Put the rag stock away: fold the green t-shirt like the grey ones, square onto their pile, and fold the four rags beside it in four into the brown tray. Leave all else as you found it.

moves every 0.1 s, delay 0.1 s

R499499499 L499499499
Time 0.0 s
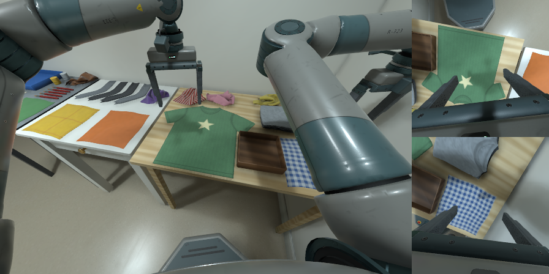C547 R631582342500600500599500511128e547525341 L479573356500600500401500489128e403519319

R499497499 L499497499
R499493499e499496500 L500493499e501495501
R500486499e500489500 L500486499e501488501
R500478499e500481500 L500479499e501481501
R500472498e500476500 L499472498e501477501
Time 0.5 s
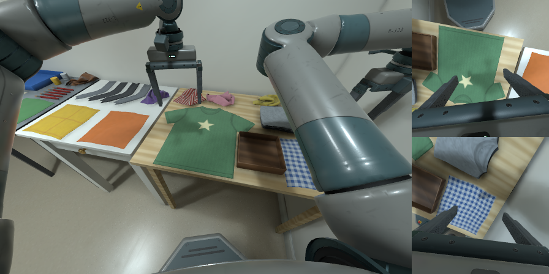C547 R631581342500600500599500511128e547525341 L479572356500600500401500489128e404518319

R499468498e500473500 L499468498e501474501
R499467498e500472500 L499467499e501473501
R499468499e500473500 L499469499e502472501
R500472499e500475500 L500472499e501474501
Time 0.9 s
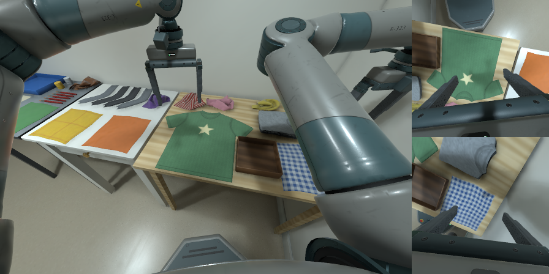C547 R631580342500600500599500511128e547524341 L479571356500600500401500489128e404518319

R500473499e500476500 L500473499e501475501
R500473499e500476500 L500474499e501476501
R499474499e499477500 L499474499e501477501
R499475499e499478501 L499476498e501478501
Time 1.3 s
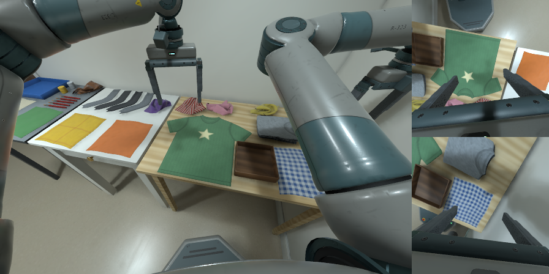C547 R631580342500600500599500511128e547524341 L479571357500600500401500489128e404518319

R499475499e499478501 L499476498e500478501
R499473499e499476501 L499474498e501477501
R500474499e499476501 L499474499e501476501
R500473498e500476501 L500473499e501476501
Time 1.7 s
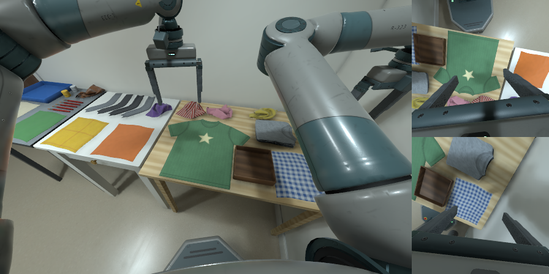C547 R631580342500600500599500511128e547524340 L479571356500600500401500489128e404518319

R500473498e500476501 L500473499e501475501
R499473498e499476501 L500473499e501476501
R499477499e499478501 L499477499e500478502
R499483499e499483501 L499483498e500483502
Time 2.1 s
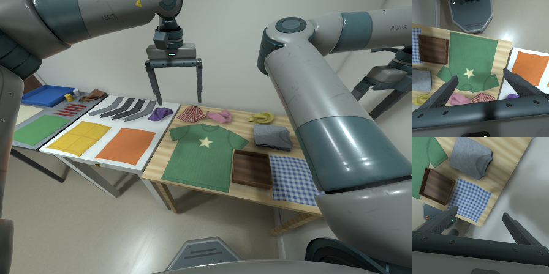C547 R631580342500600500599500511128e547524341 L479571356500600500401500489128e404518319

hold
hold
hold
hold
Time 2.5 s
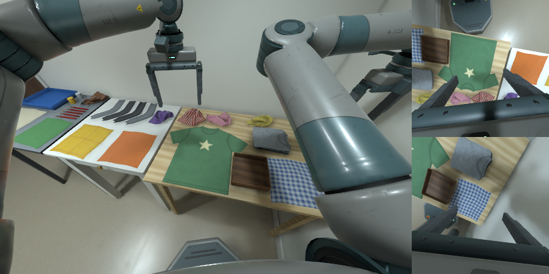C547 R631582342500600500599500511128e547525341 L479573356500600500401500489128e403519319

hold
hold
hold
B503500500
B512500500
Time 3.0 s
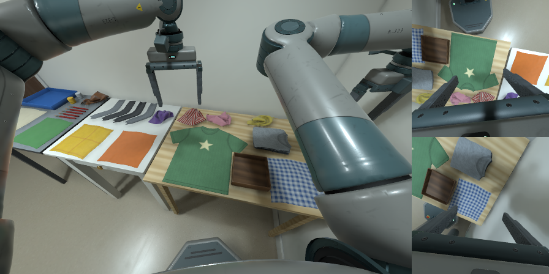C547 R631581342500600500599500511128e547525341 L479572356500600500401500489128e403519319

B524500500
L499501503 B534500500
B540500500
B542500500
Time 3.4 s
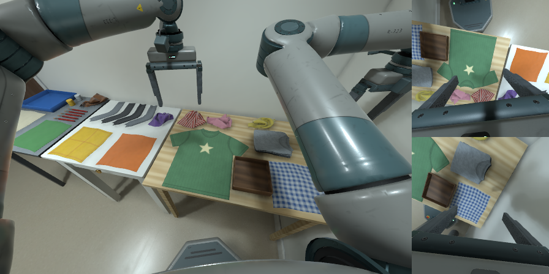C547 R631581343500600500599500511128e547526342 L478572357500600500401500489128e403519321

B538500500
B530500500
B518500500
hold
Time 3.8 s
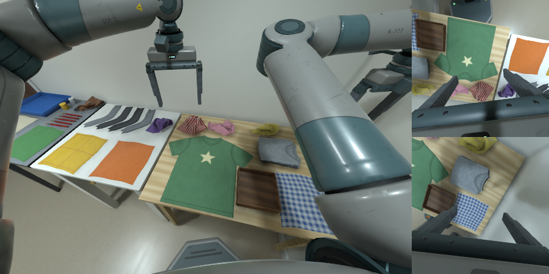C547 R631582341500600499599500511128e547525339 L479573356500600499401500489128e403518317

hold
hold
hold
hold
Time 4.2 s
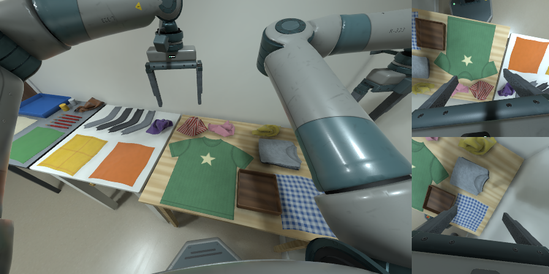C547 R631581341500600500599500511128e547525341 L479572356500600500401500489128e403518319

hold
hold
hold
hold
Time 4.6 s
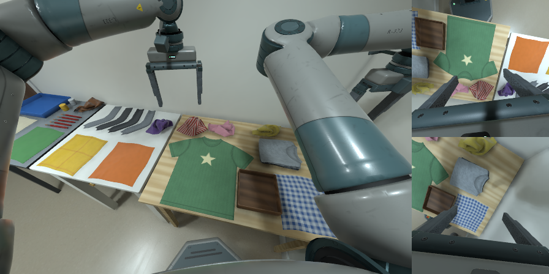C547 R631582342500600500599500511128e547525340 L479573356500600499401500489128e403519319

hold
hold
hold
L499503496500500500460
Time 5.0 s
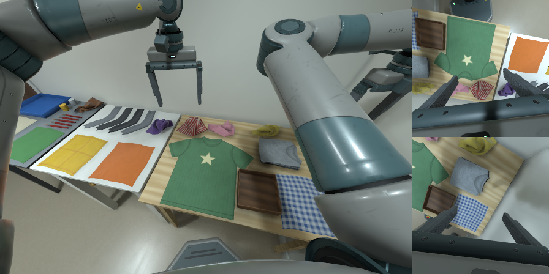C547 R631581342500600500599500511128e547525341 L479572356500600500401500489128e403519319

L499507493500501500460
L498515487500502500460
L497522483500503500460
L495531477500504500460
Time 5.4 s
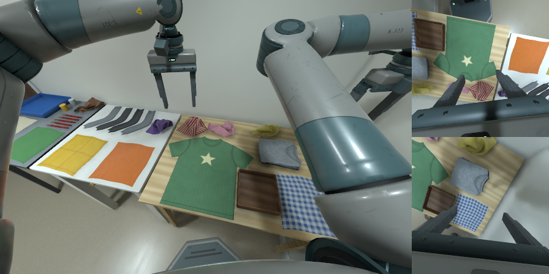C547 R631581342500600500599500511128e547525341 L478575355500600500400500490086e402520319

L495539472500504500485
L494544468500505500500
L494548465500505500500e483526499
L494549465500506500500e484527499
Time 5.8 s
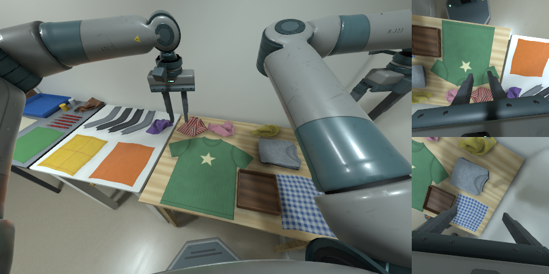C547 R631581342500600500599500511128e547525341 L477587346500600500400500495040e397526319

L494551464500506499500e486529499
L495550464499506499500e488531500
L494551464499506500500e489531500
L494550464499505500500e491531500
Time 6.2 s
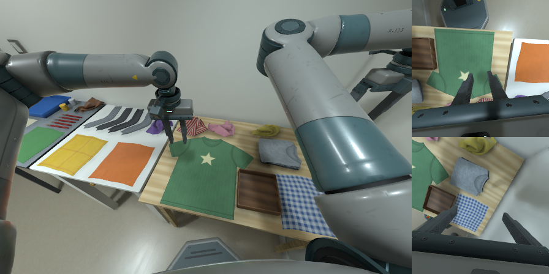C547 R631581342500600500599500511128e547525341 L475604335500600500400500502040e392535319

L494551464500505500500
L494550464500505500500
L495550464500506500500
L494550464500506500500
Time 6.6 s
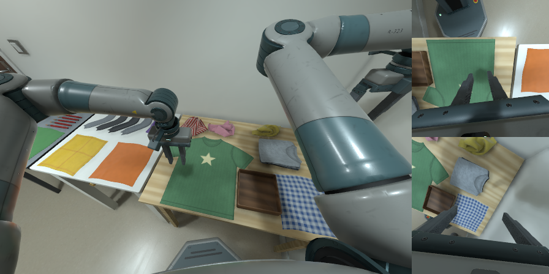C547 R631582342500600500599500511128e547525341 L473622323500600500400500508040e389546319

L494550464500506499500
L495548465500506499500e498536497
L495545467500505500500
L496539472500505500500
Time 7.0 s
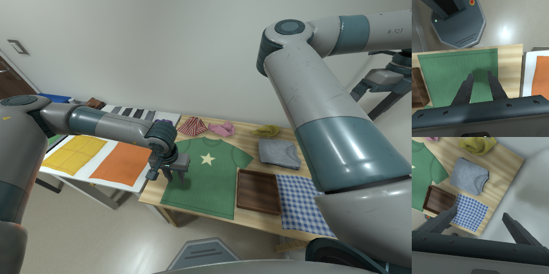C547 R631582342500600500599500511128e547525341 L471640311500600500401500515040e388559318

L496532476
L497523483500503500500
L498516488
L499509493
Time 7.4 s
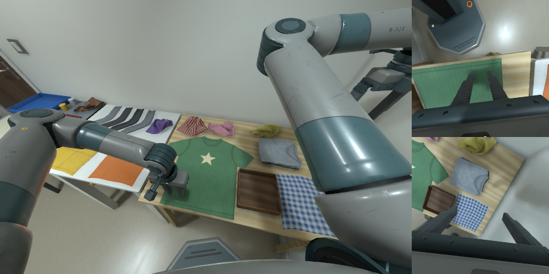C547 R631581342500600500599500511128e547525341 L470651303500600500402500519040e388568317

hold
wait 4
L500499498
L500498498
hold
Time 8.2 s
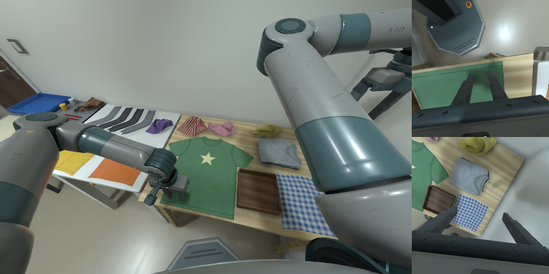C547 R631581342500600500599500511128e547525341 L470653302500600500402500520040e388570317

hold
hold
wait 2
R500498499500501499500
R501498499500502499500
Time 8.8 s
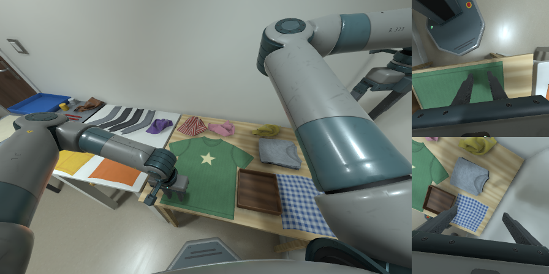C547 R631581342500600500599500511128e547525341 L470653301500600500402500520040e388570317

R502497499500503498500
R503496500500504498500
R503495500501506497500e498507502
R504494501501507497500e498510503
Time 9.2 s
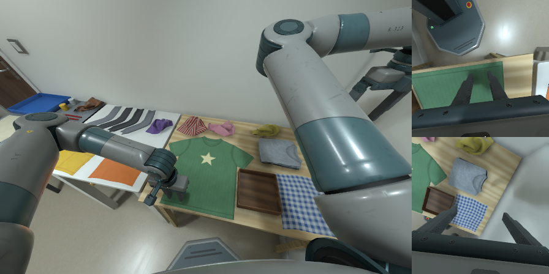C547 R632580342502600500600498507128e547525341 L470653301500600500402500520040e388570317

R505493501501508496500e497511503
R505492502501509495500e497513503 L499500499
R506492502501510494500e497514503
R506491502502512494500e496515503
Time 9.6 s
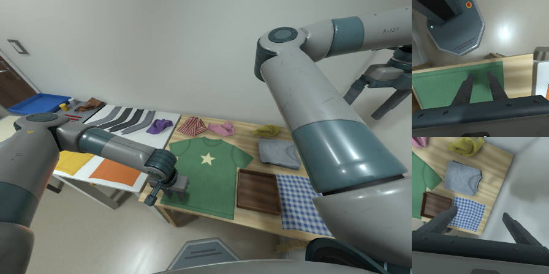C547 R633578343507600500600493497128e546529342 L470654301500600500402500520040e388571317

R506489503502513493500e495514502
R506488504502513493500e494515502
R506487505503514492500e494517502
R505486506504515491500e496521503
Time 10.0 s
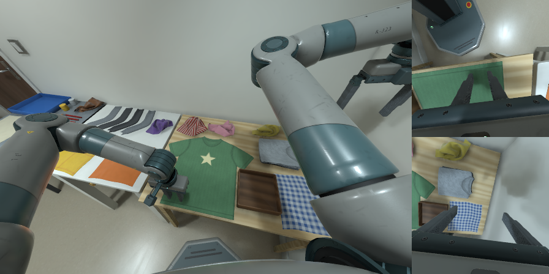C547 R635575344515599501597485482128e545533342 L470654301500600500402500520040e388571317

R504486507504515491500e495524503
R503485508505516491500e493522502
R502484510506516490500e494524502
R501483511507516490500e492523501
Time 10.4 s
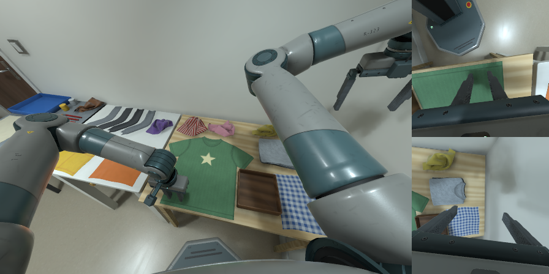C547 R637570347526597502590476464128e543540343 L470654301500600500402500520040e388571317

R499482512507516489500e494526501
R497482514508517489500e491528500
R494481516510517489500e493530500
R492481518511517489500e492529499
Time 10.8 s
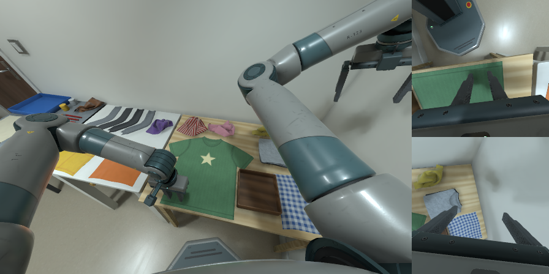C547 R637565352539592503577469444128e541548344 L470654301500600500402500520040e388571317

R489482519512516489500e491530498
R486482521513515489500e490531497
R482483523514514489500e490532496
R478485524515514489500e490534495
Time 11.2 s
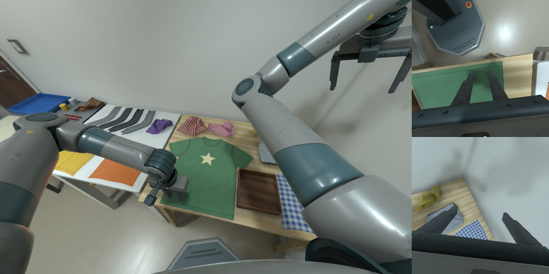C547 R633558359552585507560469427128e538558343 L470654301500600500402500520040e388571317

R474486526516513489500e490535494
R470488527517512490500e491536493
R466490528518511491500e489537491
R461493529519510492500e490536490
